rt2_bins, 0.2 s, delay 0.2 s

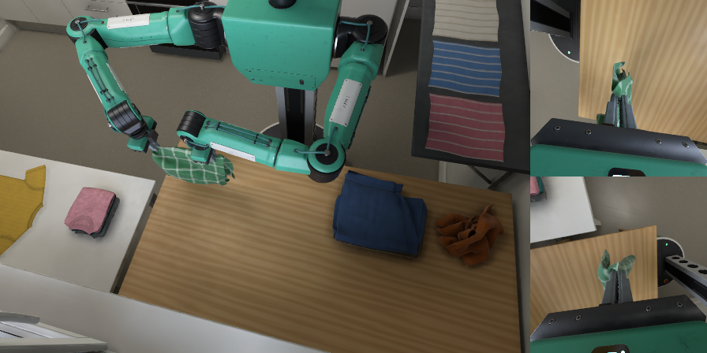R 429 -387 1016, -10 0 -99, -99 -1 10, 2. L 431 -174 1017, -9 1 -100, 100 0 -9, 5. Base. Camera 896 216 1984, -40 -19 -90, -24 97 -9

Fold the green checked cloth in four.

0 108 128 128 128 134 128 255 107 128 127 128 134 128 239 128 128 128
